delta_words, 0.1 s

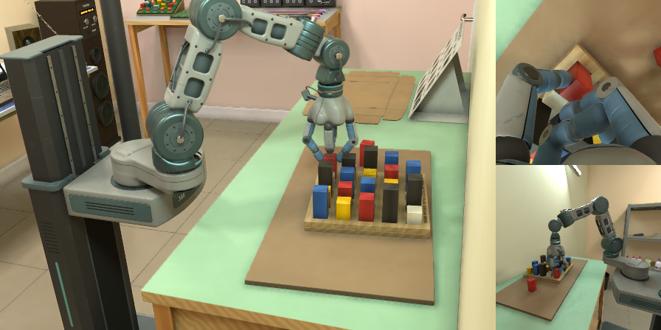R 167 593 1303, 0 100 0, 97 0 -23, 28, tips 0 -25 158, -16 0 128, 0 22 158, 22 0 96. Base. Camera 1536, -3 42 91, 100 7 0

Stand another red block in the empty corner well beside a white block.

R down 3 tipaway 0 close 15t500504499i497500497m500493497r501500502 B500500500
